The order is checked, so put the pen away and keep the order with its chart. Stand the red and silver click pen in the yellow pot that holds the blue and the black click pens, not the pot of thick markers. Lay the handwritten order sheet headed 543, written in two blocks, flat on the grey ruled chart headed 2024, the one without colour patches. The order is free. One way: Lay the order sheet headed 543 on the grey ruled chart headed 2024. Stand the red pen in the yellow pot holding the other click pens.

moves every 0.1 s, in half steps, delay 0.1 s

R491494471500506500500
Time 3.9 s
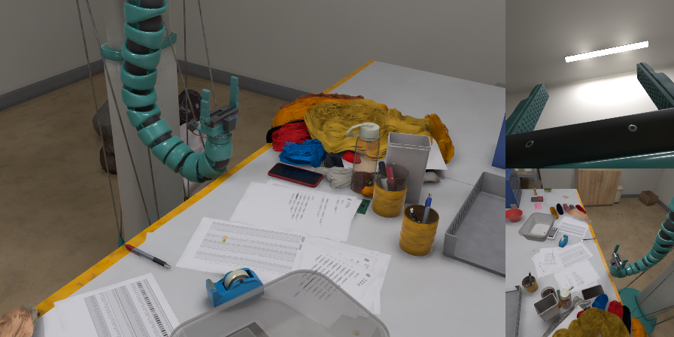C529 R482635599506400499442498418110e434695631

R476502495502500497500
R481498499501500498500
R497496500
R506498499
R504500498500502500500
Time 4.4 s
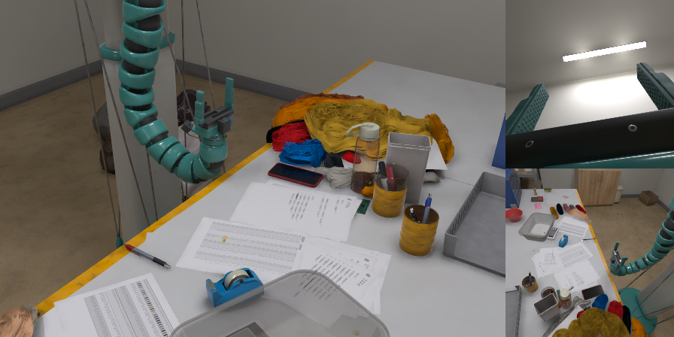C529 R479635598505400498442499418110e431694630

R503496500
R502484501e501488498
R500468503e498470499
R498454503e497458500
R498446503e497454500
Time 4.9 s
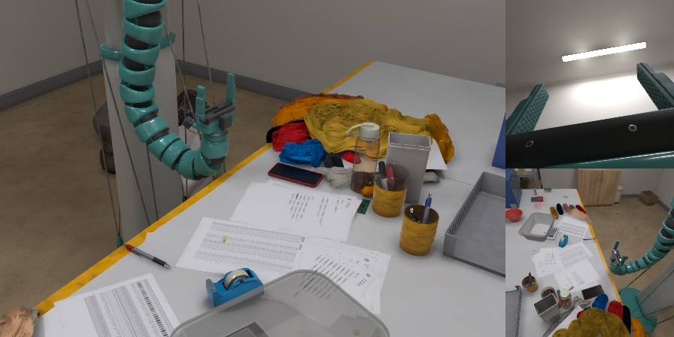C529 R479630597505400498442499419110e432691630

R500450503e500456500
R502458501e500458500
R502462501e500460500
R500470503e501462498
R500486503e501478498
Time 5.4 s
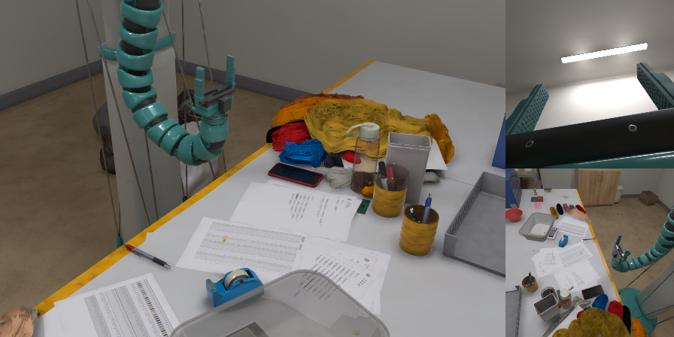C529 R479618597505400498442499419110e431680630

Re501494498
hold
hold
hold
R515494486504496505460
R532488466508494513460
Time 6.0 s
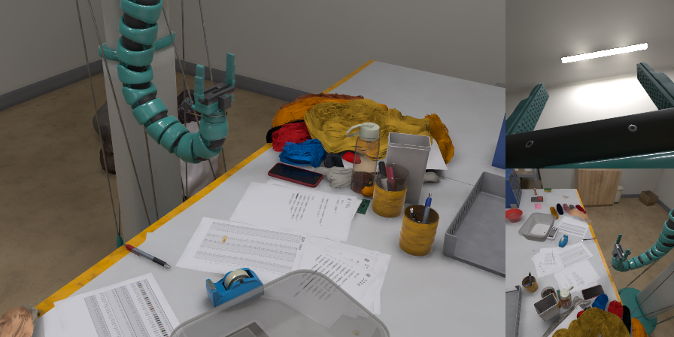C529 R479617597505400498442499419110e432677630

R551484448513494519460
R564484433517494525460
R579488416525494531460
R588494403528492536461
R590498400532492538500
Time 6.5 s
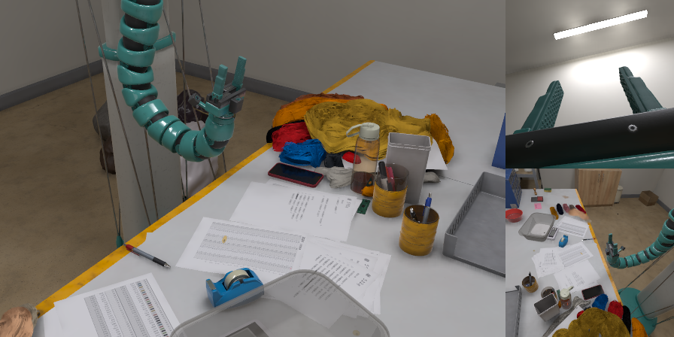C529 R493614582522403486446499416070e434675623

R592504401533490539500
R593514400536490542500
R593524400538490543500
R591534403542492544500
R590542407546492546500
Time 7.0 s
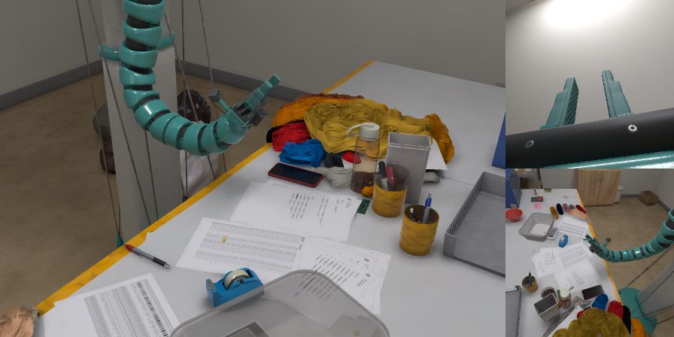C529 R517616555554424465453507412031e438670611

R587558412549490548500
R579572419549490551500
R568582431551492552500
R556586444553492553500
R541594461553494553500
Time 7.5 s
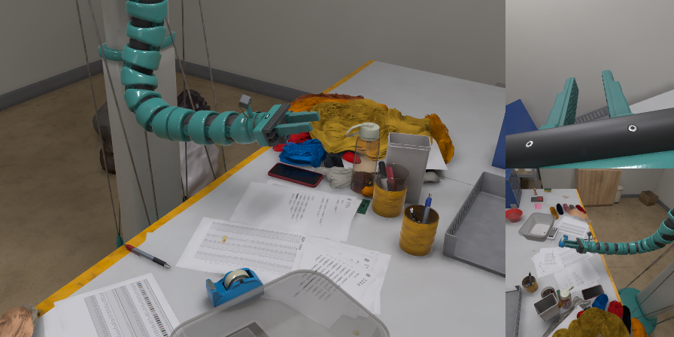C529 R541634531582477447453526416031e442658593

R526600475550496554500
R507604488550498554500
R493602500549498555500
R476600512546500556500
R459596522545500557500
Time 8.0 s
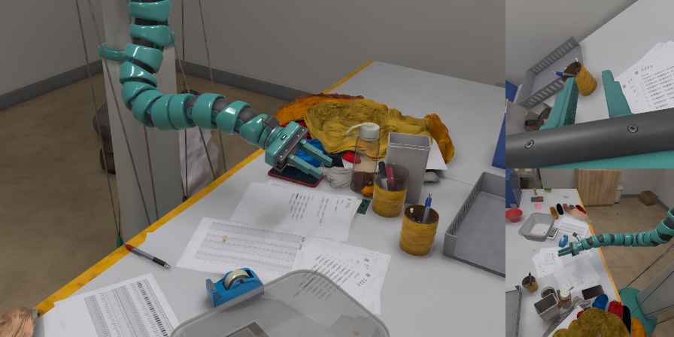C529 R545658525581534452442536427031e444648581

R443586530542502558500
R430578535539504558500
R413570541537506562500
R401558544534506562500
R393540545531506560500e516466475
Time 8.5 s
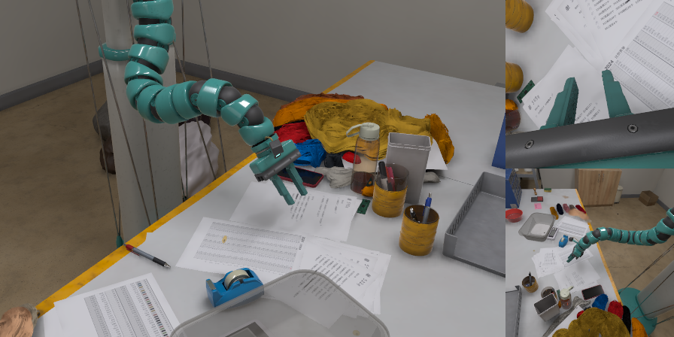C529 R526683534543586474422522442031e450639574

R389526543527508557500e508456469
R400514536521508553500e505450469
R416504530517506545500e506452475
R436496523512504534500e506460482
R453494517508504523500e505476489
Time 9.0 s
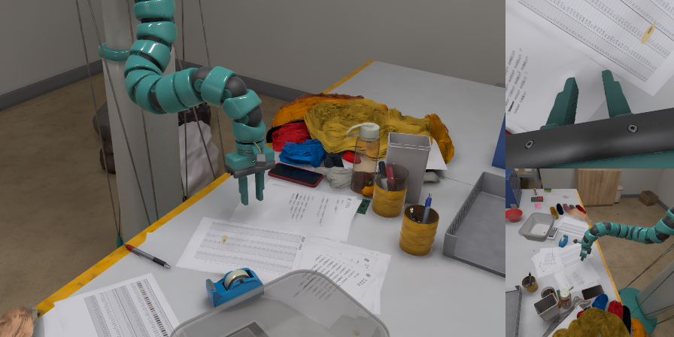C529 R502689543502600491414497449031e450630569

R476498509503502512500
hold
R499500502
hold
hold
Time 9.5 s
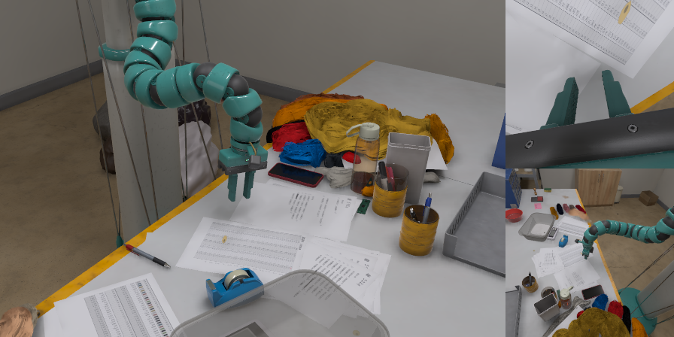C529 R496688545491599495414490450031e451627568

hold
R499496504
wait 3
R493510502
R489520502499502502500
R486530502
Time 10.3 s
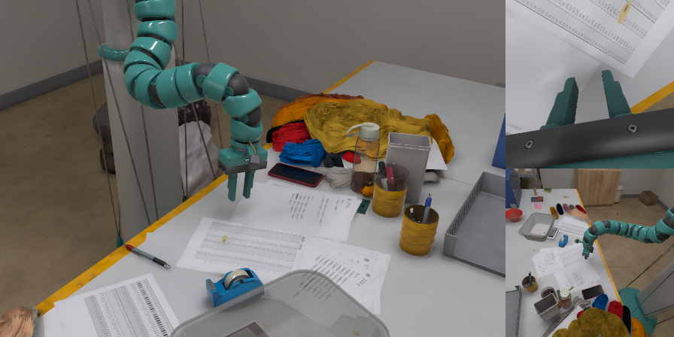C529 R495689545491599495414490450031e450627568

R488536503500502500500
R490536503500502500500
R493534502498502499500
R496528502500502500500
R496524502
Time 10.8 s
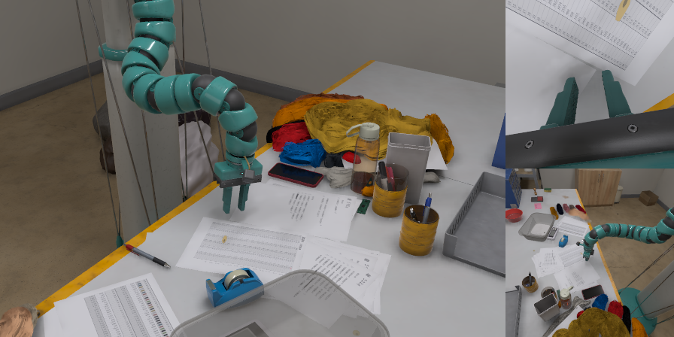C529 R492698545490599495413489452031e448632570

R499518502
R499514502
R501506506498500499500
R501500508
R504498515
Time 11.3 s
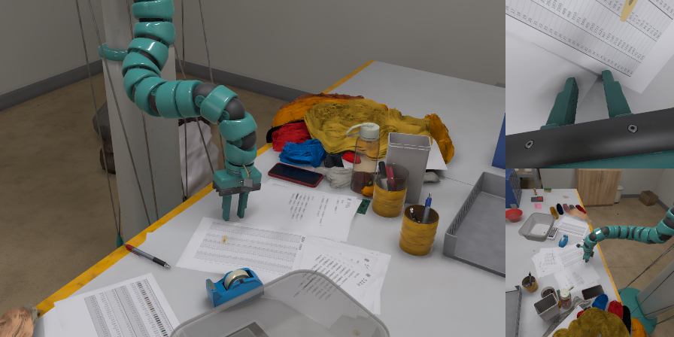C529 R492703545490599495413489452031e449635571

R505498521
R505500521502500497500
R503500517504500491500
R502502511507500488500
R501502506508500486500
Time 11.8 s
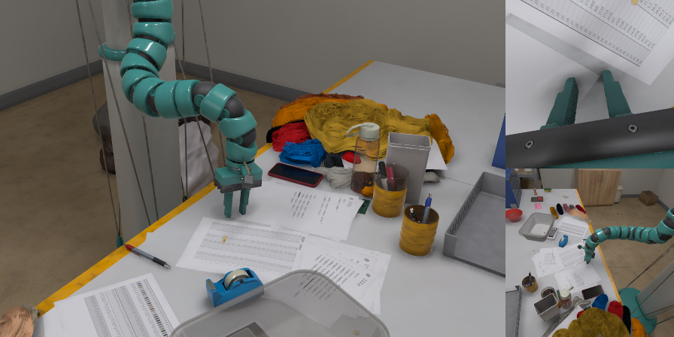C529 R493704549494600497412494452031e446636573

hold
hold
hold
R500500503
R500502503
R500504503500500497500
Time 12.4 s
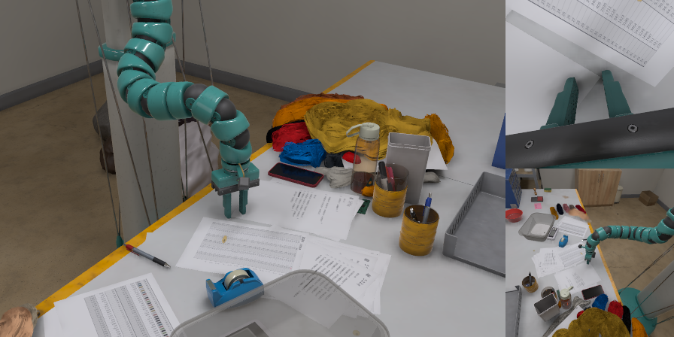C529 R493704549499600500412499452031e444637572

hold
R499504502500500500469
hold
hold
hold
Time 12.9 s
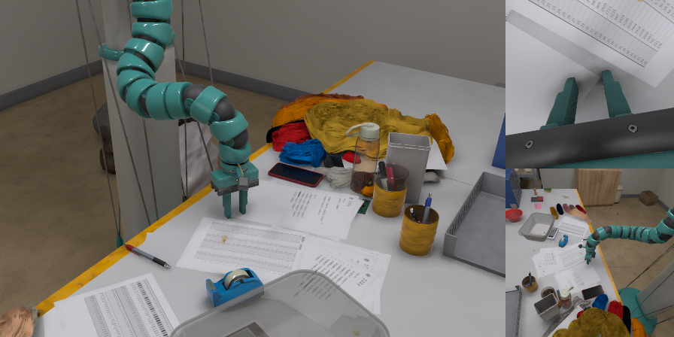C529 R493704549501600500412501452025e443637572

hold
hold
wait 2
R502488504499498502500
R504476505
R506462509497496500500
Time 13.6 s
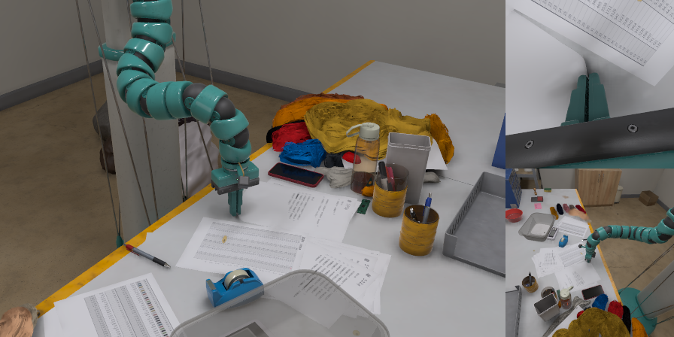C529 R494703550500600500413500451002e443637572

R506452512498494499500e497472490
R509440511497492498500e495462486
R513428509495492496500e495454484
R514414508492494494500e492450484
R515402503488494493500
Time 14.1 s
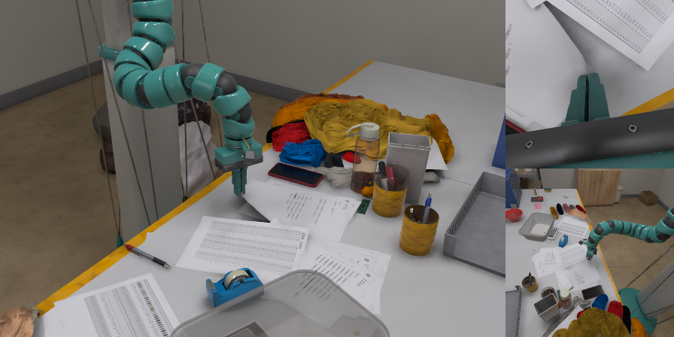C529 R496687552503600496416500447002e442628570

R511396491484494491500
R505400476484496488500
R489416455485500489500e473452476
R476434435487502491500e463456476
R461466422e458478479
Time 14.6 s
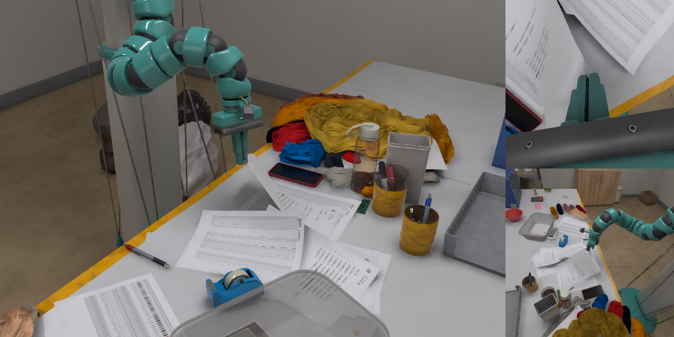C529 R497663545512598482417500444002e439615565

R451496415497504498500e463498483
R449522418500504503500e474514488
R447538424502504504500
R449548431505502506500e494530488
R450556433507502508500e506538485
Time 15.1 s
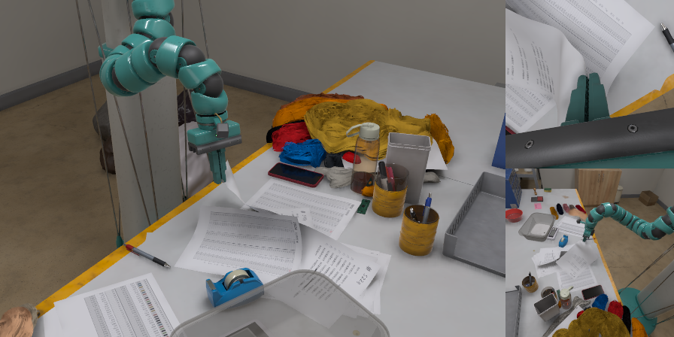C529 R484667524511598483415500447002e431615561

R452566440510502507500e515532483
R454572444510502507500
R457572451508502509500
R462572457508500509500
R467570464507500508500
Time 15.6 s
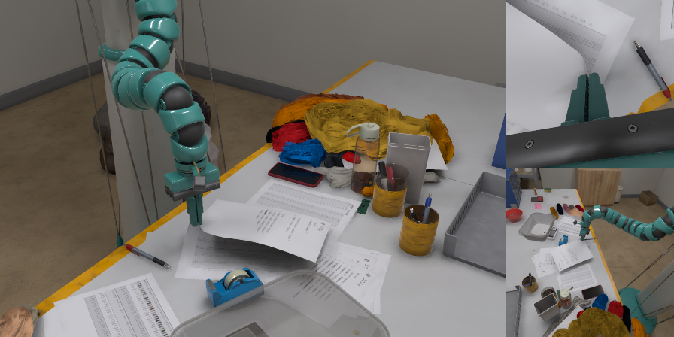C529 R472685508505600494415501448002e435623557

R473564473507500508500
R480552480504500505500
R486542485502500504500
R490532493
R495522496e525500496
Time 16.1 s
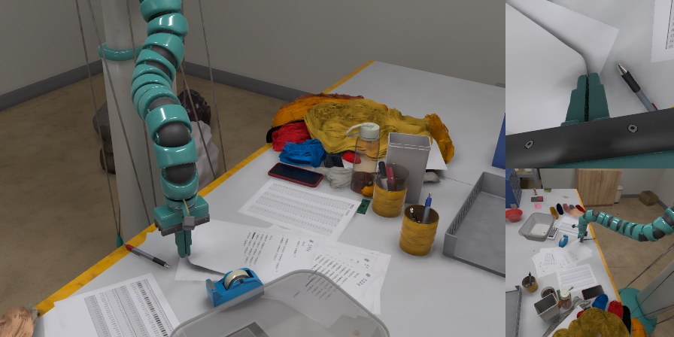C529 R466700502500600500414500448002e445627553

R497510498
hold
R500498503
hold
hold
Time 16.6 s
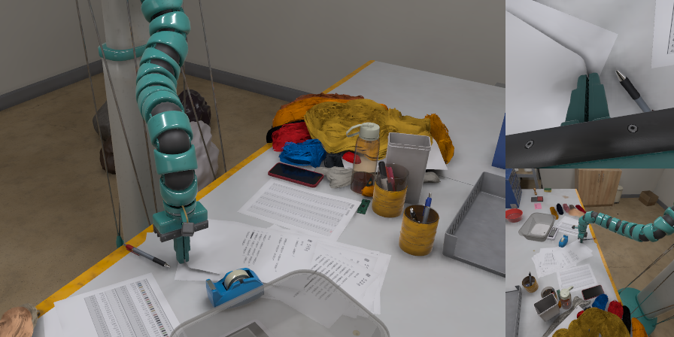C529 R466702501500600500415500448002e448627553

hold
R500496503
hold
R500496503
hold
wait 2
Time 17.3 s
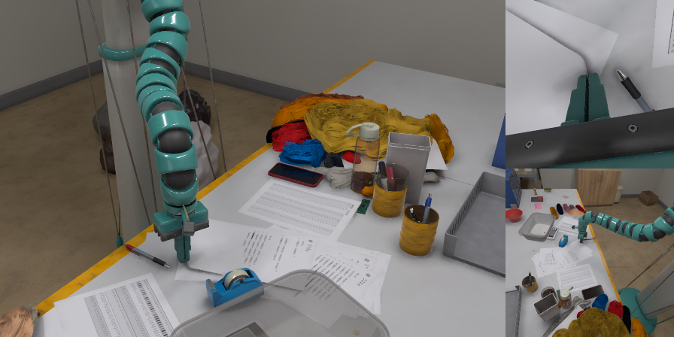C529 R466702501500600500415500448002e448627553

R501494496500494500500
R501490488500488500500
R501490481500484500500
R501492478500484500500
R498498479500484500500
R499500477499484502500
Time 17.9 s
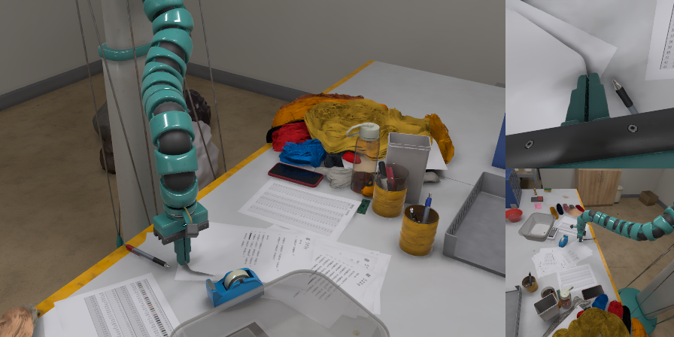C529 R466701496500600501421501439002e453624549

R500504483499484502500
R499504487500488500500
hold
hold
hold
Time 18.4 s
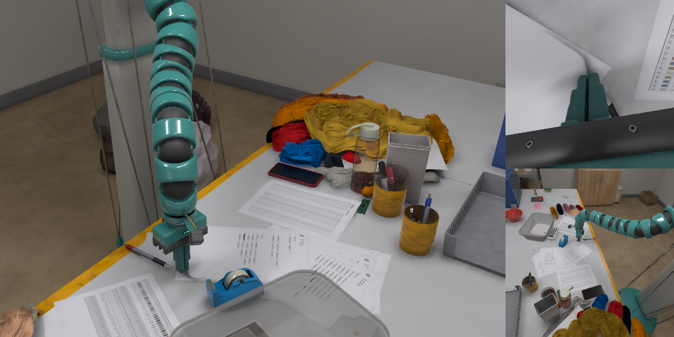C529 R466702492500600501428501431002e457622545

hold
R499498502
hold
hold
hold
R499496504499500502518
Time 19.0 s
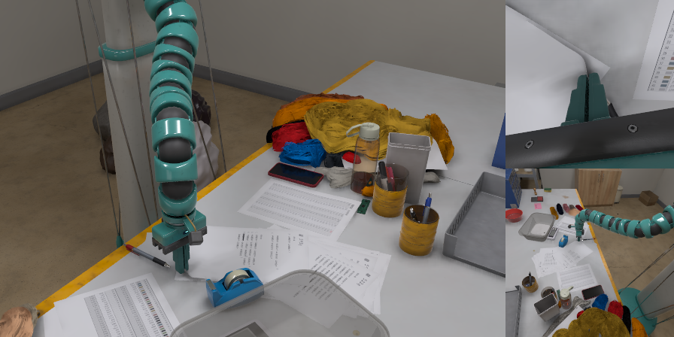C529 R466702492500600501428500431002e457622545

hold
hold
R499498502
hold
hold
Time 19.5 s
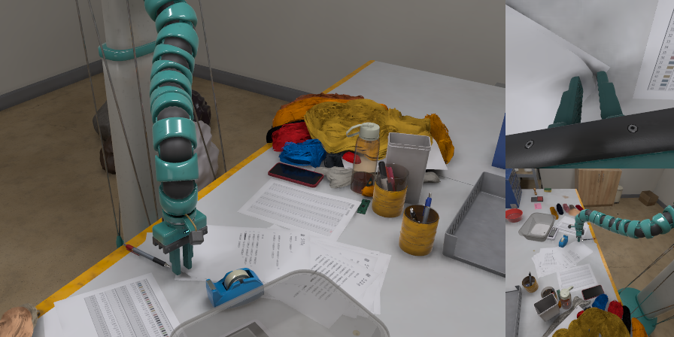C529 R466702492499600500428500431020e457623545

R499492504
R498482506
R502480511
R510486517
R514500518
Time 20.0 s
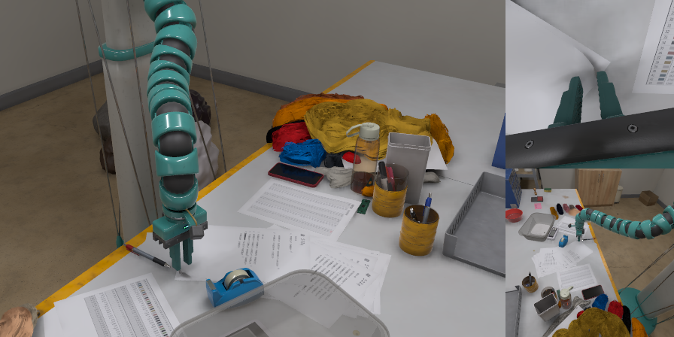C529 R467699494499600500428499431020e455623547

R510510510
R502516504
R498516499
R498514499
R497510500
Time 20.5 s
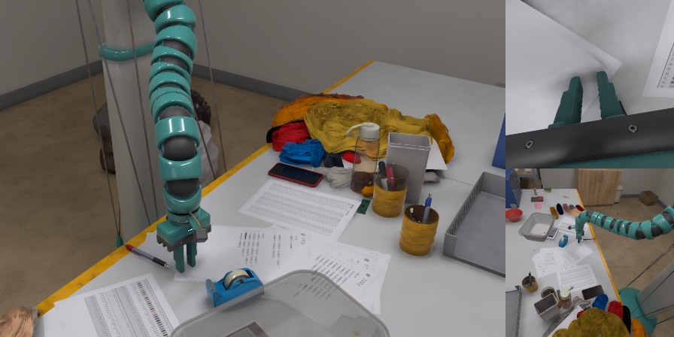C529 R468703495499600500428500431020e457625547

R496506502
hold
R496502502500500500500
hold
hold
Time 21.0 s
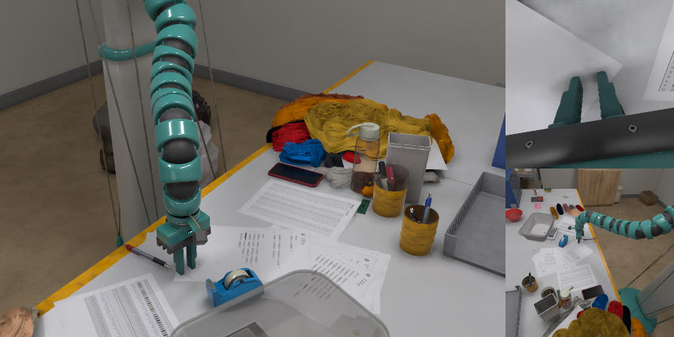C529 R468704495500600500428500431020e457625547

R495490506
R491478506498498499500
R479462509494498495500
R469456515490496490500
R455460524488492486500
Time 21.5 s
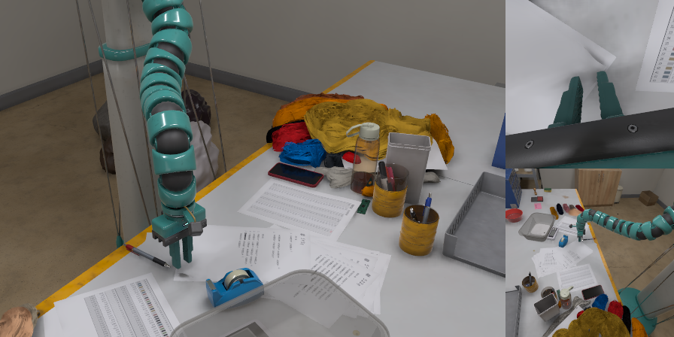C529 R465699495502600497429499430020e451625549

R448468531487490483500
R440472535484488481520
R430474538482486477500
R425482544482486474500
R423488545480486473500
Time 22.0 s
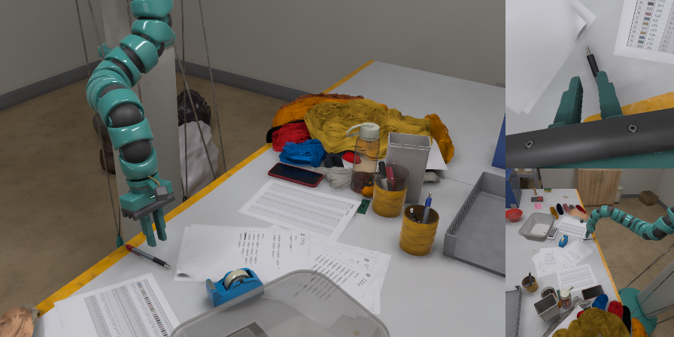C529 R450691504518597484436499423020e416628562

R428494541482486474500
R437498536483488475500e418534574
R450506528488490479500e448546561
R466512520491494486500e471542546
R479514512494496491500
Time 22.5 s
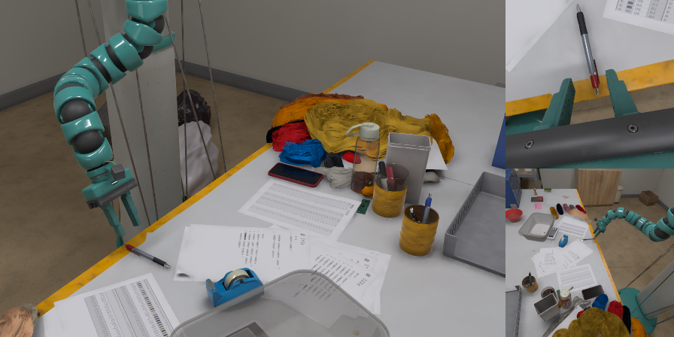C529 R433691512540588474445500417040e391635581

R490508507
hold
hold
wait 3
R502500501
R503500500
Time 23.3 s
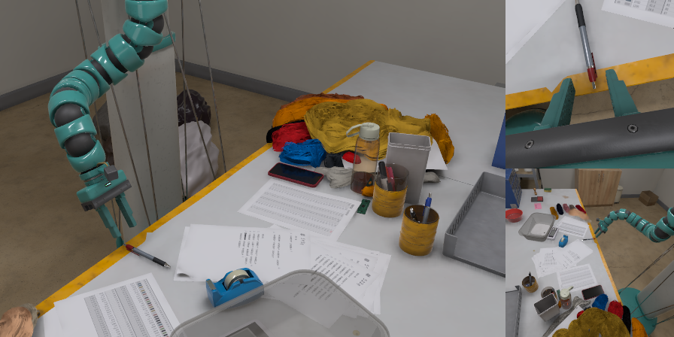C529 R431692513542587473446500416040e389638585

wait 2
R500498503
R502500501
R506508499
R511516495
R514522495500502500500
